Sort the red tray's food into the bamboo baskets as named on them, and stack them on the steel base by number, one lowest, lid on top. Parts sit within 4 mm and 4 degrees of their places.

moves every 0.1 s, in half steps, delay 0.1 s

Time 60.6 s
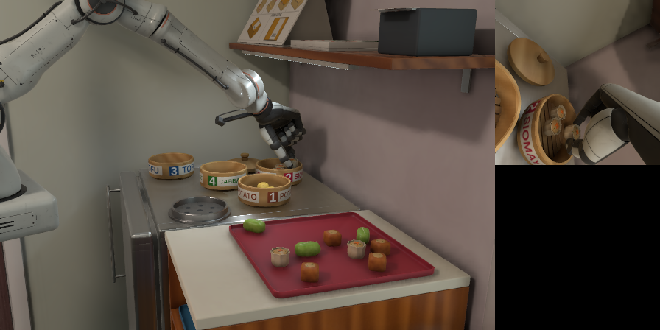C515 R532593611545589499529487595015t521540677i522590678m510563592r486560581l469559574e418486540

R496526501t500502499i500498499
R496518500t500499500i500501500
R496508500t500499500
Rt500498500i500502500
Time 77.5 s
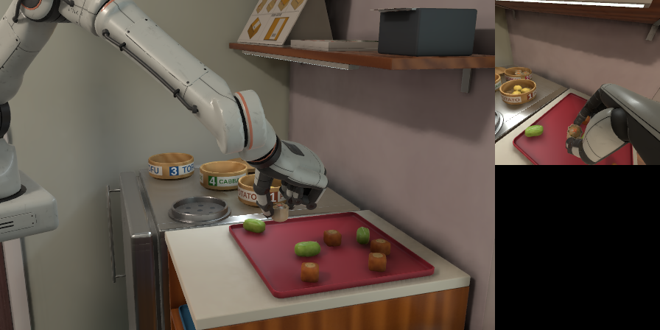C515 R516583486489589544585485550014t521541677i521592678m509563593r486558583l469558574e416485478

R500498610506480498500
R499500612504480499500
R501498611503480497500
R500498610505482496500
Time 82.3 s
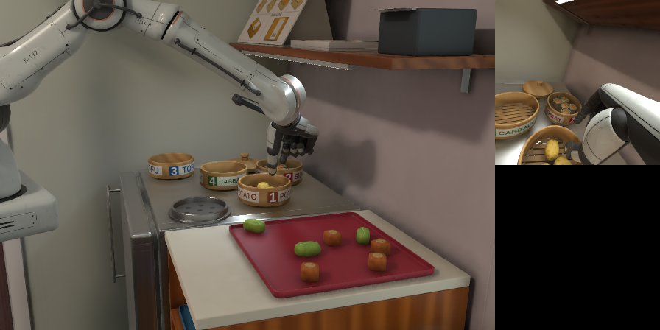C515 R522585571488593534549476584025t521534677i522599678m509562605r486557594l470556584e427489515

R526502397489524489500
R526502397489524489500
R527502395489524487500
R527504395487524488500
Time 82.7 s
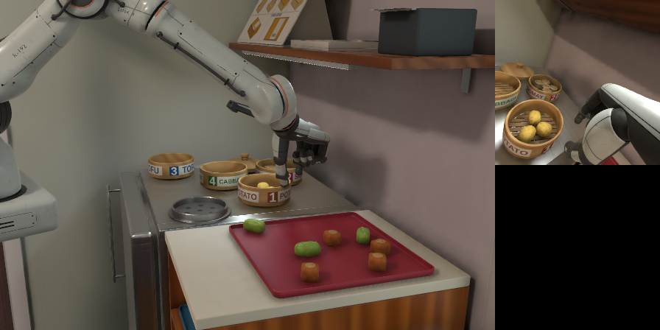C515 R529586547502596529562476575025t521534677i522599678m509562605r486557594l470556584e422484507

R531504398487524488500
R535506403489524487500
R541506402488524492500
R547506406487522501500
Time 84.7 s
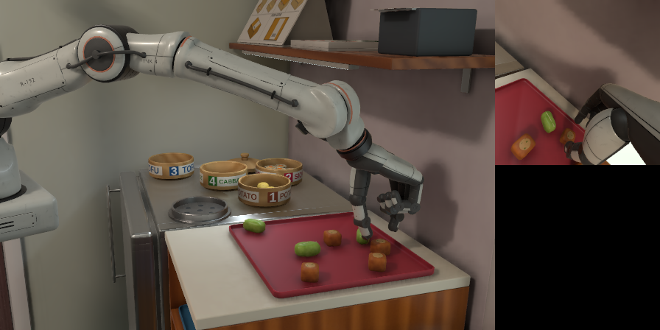C515 R566595484506600503591493542025t521534677i522599678m509562605r486557594l470556584e437512489

R498530501499508498500t500503500i499496500
R497516499499504498500t500505500i499494500
R497506499i500494500
Rt500505500i500493500
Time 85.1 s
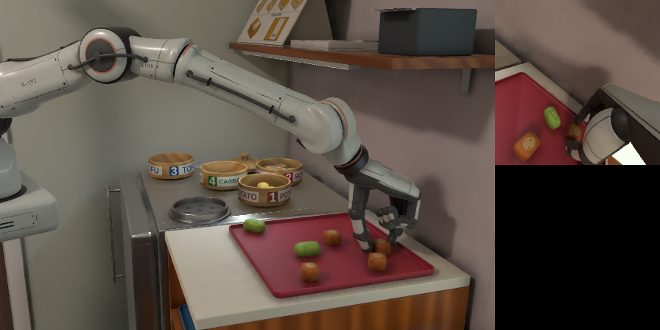C515 R567601484506600503592493537020t521538677i521596679m509562605r486557594l470556584e437512489

R498500501t500504500i500493500
Rt500504500i500493500
Rt500501500i500496499
Rt501505499i501494498m500500498r500500498l500500499
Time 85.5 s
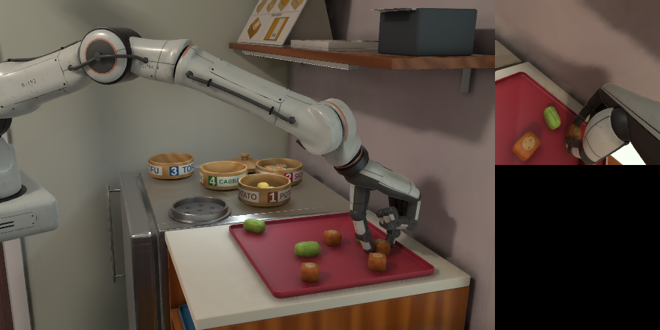C515 R567602484507600503592493537014t521540677i521590679m509562606r486557594l470556584e438512489

Rt501507498i501493497m500499495r500500496l501500496
Rt501509498i501492498r500500496
Rm500500495r500500496l501501496
R496486501t500507499m500500495r500500496l501501496
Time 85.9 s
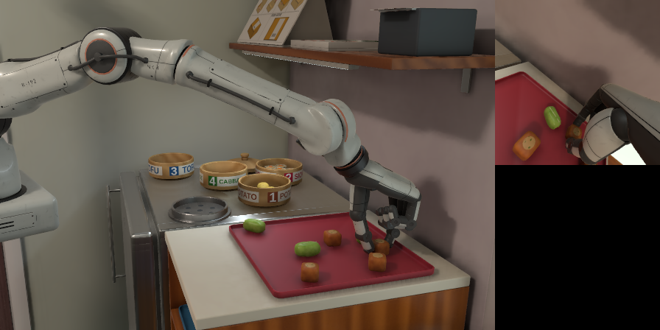C515 R567602484507600503592493538012t521542677i522588678m509562601r486557590l470556581e438513489

R496468501r500501496
R496450501m500500496r500501496l500501497
R495444504i501495499m500500496r500501496l500501497
R483448517
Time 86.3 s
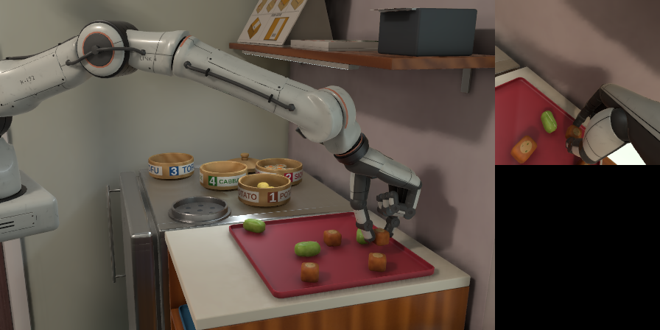C515 R567595484507600503592493537011t521542677i522587678m509562596r486557585l470557576e437510490

R465450542498496501500m500501496r499502498l500501498
R448460564498492501500
R436476577499486503500
R431492581499482503500
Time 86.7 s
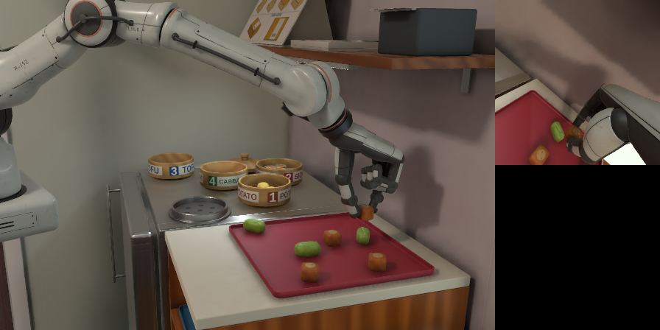C515 R558586494507600502591493541011t521543677i522587678m509563592r486559582l469559574e431496494

R430498584499480503500
R430498584499480503500
R428498584501480502500
R428498584501478504500
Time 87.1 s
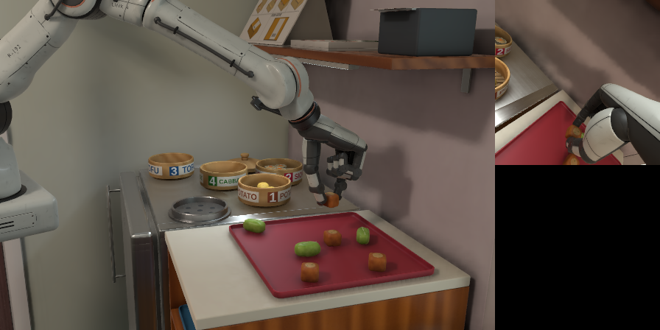C515 R544586512506600502584494554011t521543677i522587678m509563591r486559582l469559574e422484501

R430498585500478504500
R430498585500478504500
R430498584501480502500
R430498584501480502500
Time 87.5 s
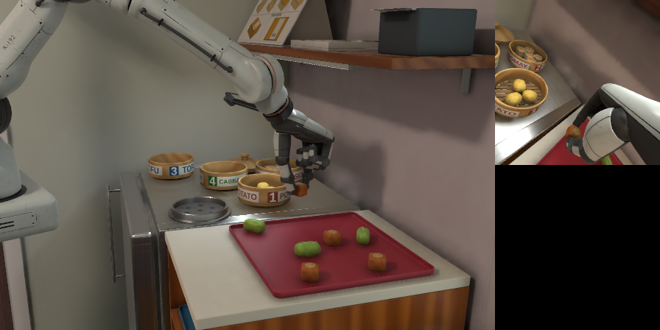C515 R528586530505600502575495566011t521543677i522587678m509563591r486559582l469559574e414476507

R430498585500478504500t501506498r500501499
R430498584500478504500
R430498584501480502500
R432498583501480502500
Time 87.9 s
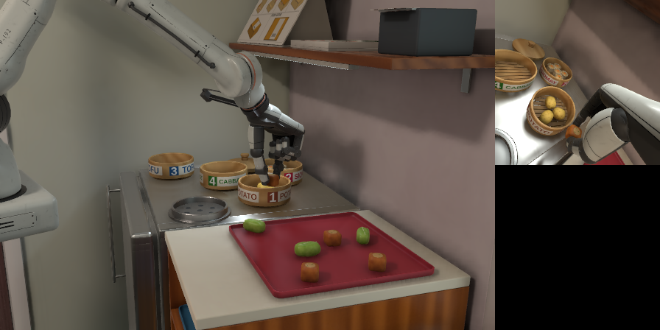C515 R513586549504600502564496577011t522543676i522587678m509563591r486560582l469559574e407470513

R430498585501478502500
R430498584499478503500
R432498583499480503500
R432498583501480504500
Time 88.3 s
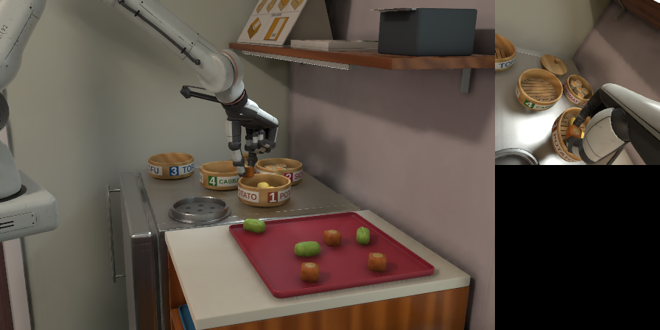C515 R498586567503600501551498586011t522543676i522587678m509563591r486560582l469559574e400466518

R432498583501480504500
R432498583501480502500
R430498584501480502500
R432498583501480502500
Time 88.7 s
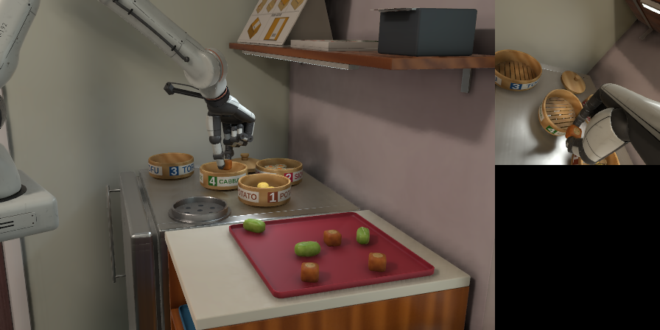C515 R483586586502600500537499593011t522543676i522587678m509563591r486560582l469559574e395464523

R432498583501480502500
R431498581501480502500
R431498581501480502500
R433498582501480502500
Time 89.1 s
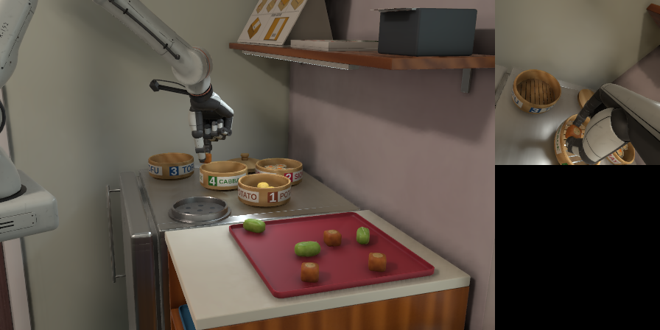C515 R468586604501600500523500597011t522543676i522587678m509563591r486560582l469559574e391463528

R433496582501482502500
R439498574501486502500
R448498564503490501500
R461498548
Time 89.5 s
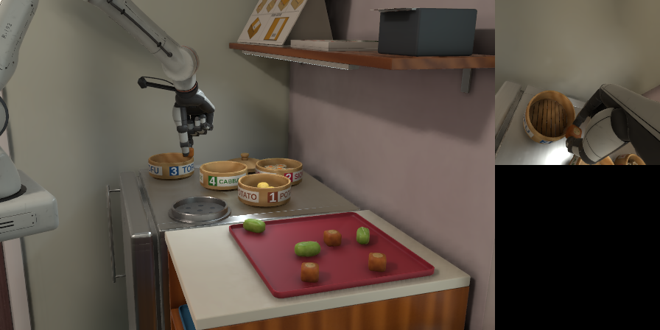C515 R454586621501600499510501599011t522543676i522587678m509563591r486560582l469559574e389464535

R470496533
R481496518503500501500
hold
hold
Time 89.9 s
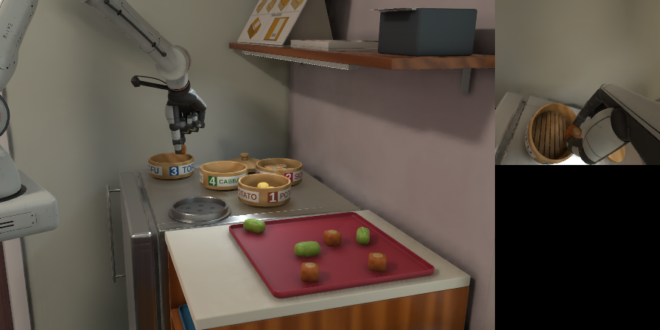C515 R448586628500600499509501600011t522543676i522587678m509563591r486560582l469559574e387464537

hold
R499498498
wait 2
R500498496
hold
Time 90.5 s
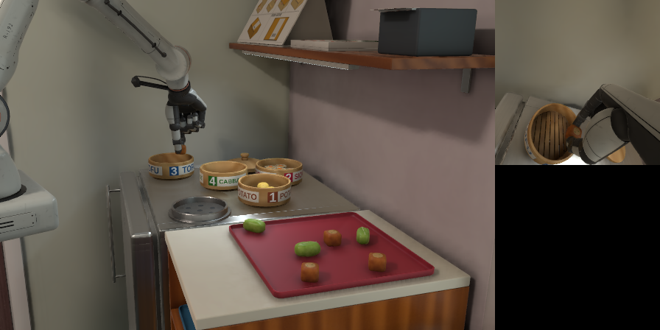C515 R449586628500600500509500600011t522543676i522587678m509563591r486560582l469559574e387464537

hold
hold
R501504502
R503510507
R502520506
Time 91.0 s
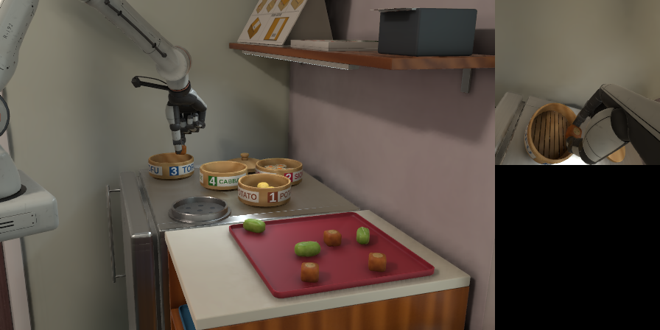C515 R449586628500600500509500600011t522543676i522587678m509563591r486560582l469559574e387465538

R500526500
R497536497
R499540498
R499536498500500500500
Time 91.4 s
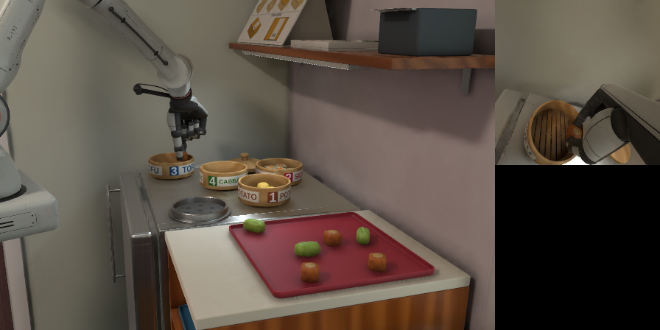C515 R449592629500600500509500600011t522543676i522587678m509563591r486560582l469559574e390467540

R499526498t501504499i500496499
R499514496t500501500i500499500
R499508496t500499500i500501500
Rt500499500i500501500
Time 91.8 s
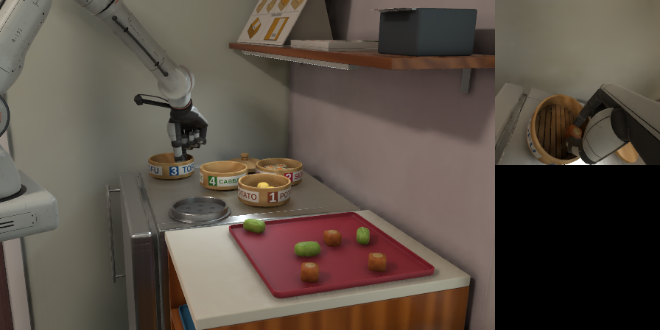C515 R449599629500600500509500600011t522543676i522588678m509563591r486560582l469559574e393469543

Rt500498500i500502500
Rt500498500i500502500
Rt500495500i500507500m500499502r500499502l500499502
Rt500495500i499506499m500499507l501497504
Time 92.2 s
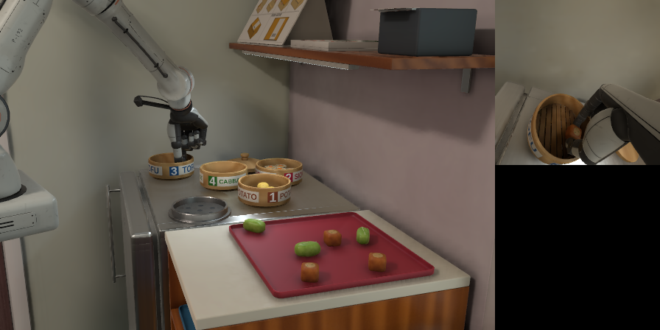C515 R449599629500600500509500600015t522540676i522590679m509563591r486560582l469559574e393469543

Rt500497500m500500506r500496505l501497505
Rt500501500m500500504r500498508l501497505
R499494498t500501500m500500503l501498504
R499480498i500499500m500500503r500501505l501500502
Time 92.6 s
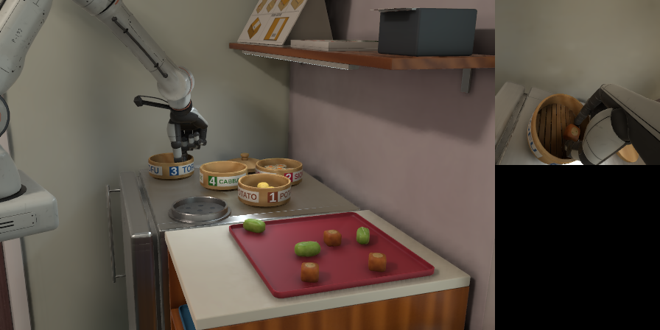C515 R449599629500600500509500600022t522536676i521596678m509563597r486556587l470555579e393469543

R499462498t500497500i500503500m500500503r500500503l501500502
R503452492m499500503r500500503
R512452480i500502500m499500503l500500502
R530464456501504502500m500500503
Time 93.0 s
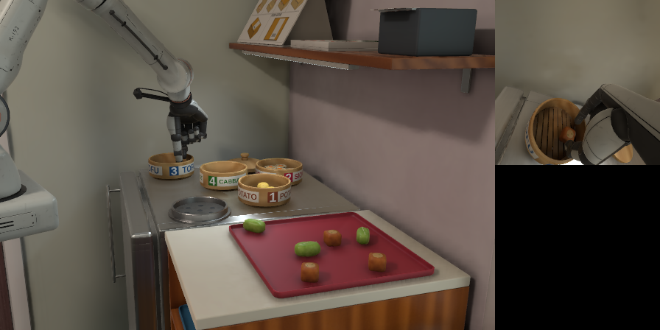C515 R450593629500600500509500600024t522535676i522599678m509562601r486557593l470554582e390467540

R546478432501510502500t500499500m500500503l500501501
R556490418501516502500l500501501
R560494412501522504500m500500502
R561498409501526504500
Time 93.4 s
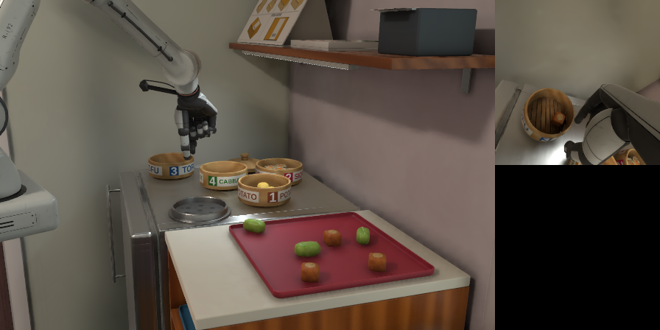C515 R459587616499600501516499599025t521534676i522599678m509562604r486557594l470555584e390464533

R563500409501526502500
R563500409501526502500
R561500409501528502500
R561498409501528502500
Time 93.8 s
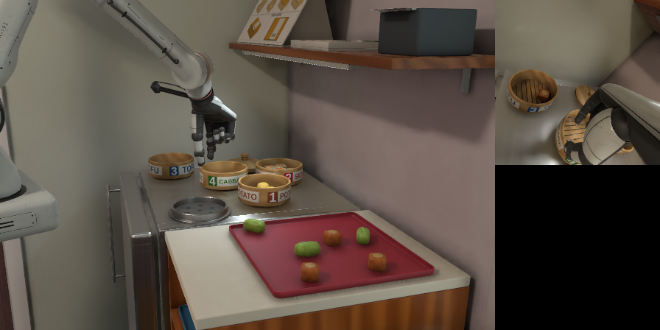C515 R473587597497600504535498594025t521534676i522599678m509562605r486557594l470555584e392464526

R561498409501526502500
R561500409501526502500
R563500409501528502500
R562498411501528502500
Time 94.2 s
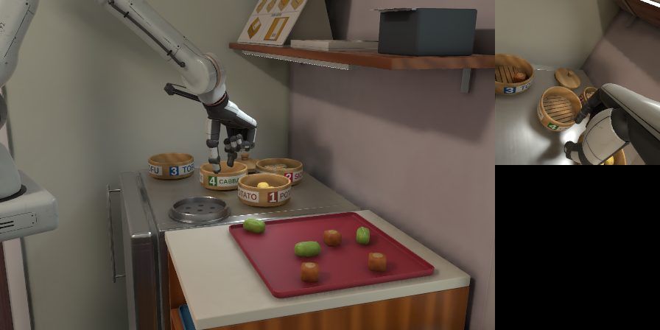C515 R486587577495600507554497584025t521534676i522599678m509562605r486557594l470555584e396464520

R562498411501526502500
R561500409501526502500
R561500409500526500500
R562498411500526500500
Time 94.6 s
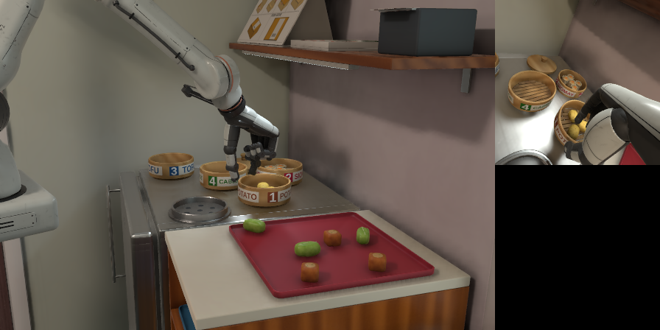C515 R500587557494599510570497571025t521534676i522599678m509562605r486557594l470555584e401466515

R562498411501528502500
R562500411501528502500
R562500411500526500500
R560498412500526500500
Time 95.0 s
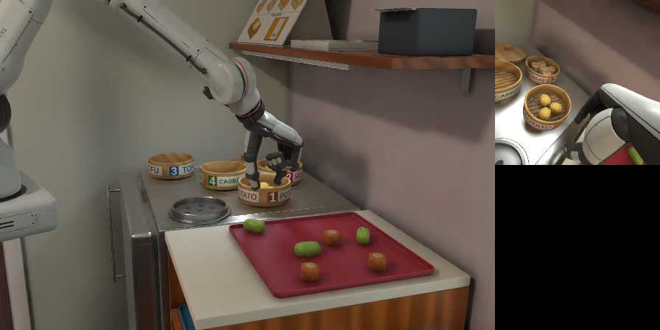C515 R514587538494599512583498555025t521534676i522599678m509562605r486557594l470555584e407470509

R562498411501528502500
R560498412501528502500
R562498411500526500500
R561500414500526500500
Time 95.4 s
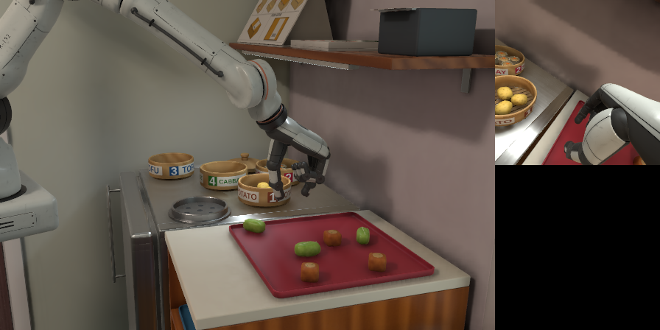C515 R528587518494599515593500537025t521534676i522599678m509562605r486557594l470555584e413475503

R558504417500524500500
R549510429500518500500
R540514443499512498500
R527518464
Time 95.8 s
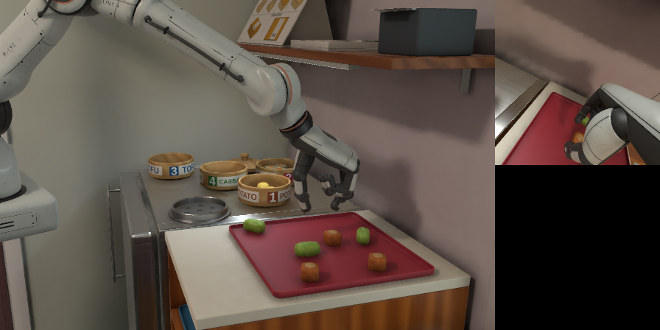C515 R541589500495598517598501521025t521534676i522599678m509562605r486557594l470555584e421483496

R513520480
R505512496
hold
hold
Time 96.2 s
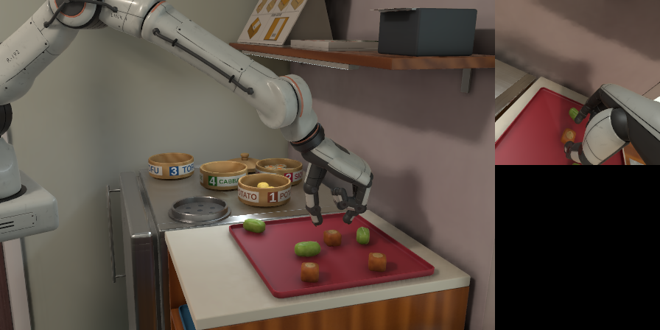C515 R545593494496598517598501519025t521534676i522599678m509562605r486557594l470555584e425488494

R496498501
R498502501
R498516501
R497530503
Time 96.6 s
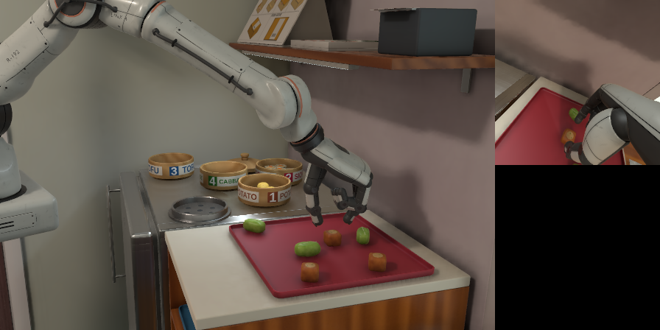C515 R545593494497599517598500519025t521534676i522599678m509562605r486557594l470555584e424488494

R497536503
R496530501t500502500i500498500
R498518501t500505500i500496500
R498508501
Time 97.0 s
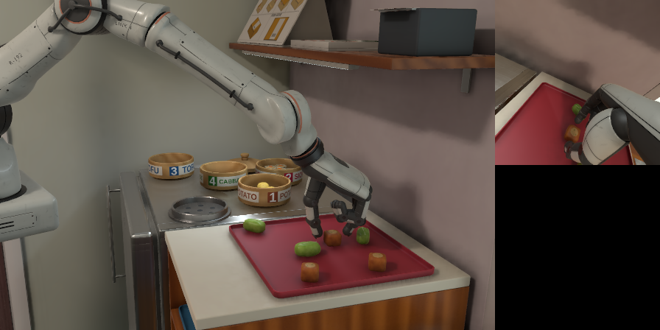C515 R545600495496598517598500519025t521534676i522599678m509562605r486557594l470555584e427491494

R498502501t500504500i500496500
Rt500503500i500496500
Rt500503500i500496500
Rt500503500i500496500
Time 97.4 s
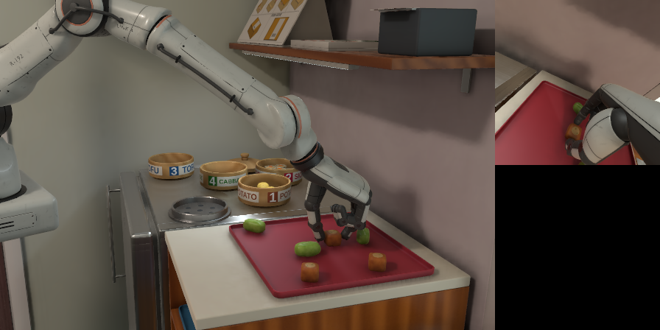C515 R545602495497598517598500519017t522539676i522594678m509562605r486557594l470555584e427492494

Rt500504500i500496500
Rt499500500i499500500
Rt500503499i500496499m500500498r500500498l501500499
Rt500505498i500494498m500499495r500500496l501501496
R496498501r500500496
R494496502t500506499m500500495r500500496l501501496
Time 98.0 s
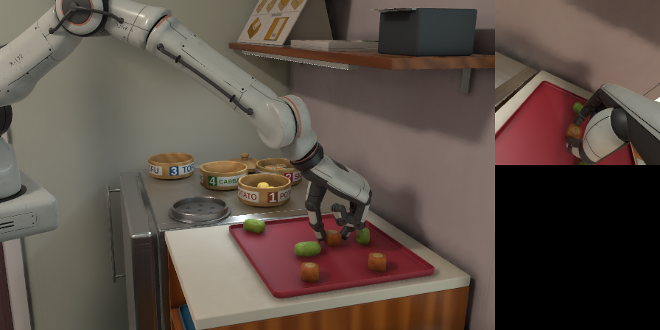C515 R545602495497599517598500519013t521542676i522591678m509562603r486557592l470556583e427491494

Rm500500495r500500496l500501497
Rr500500496l500501497
Rm500500496r500501496l500501497
Ri501495499m500500496r500501496l500501497
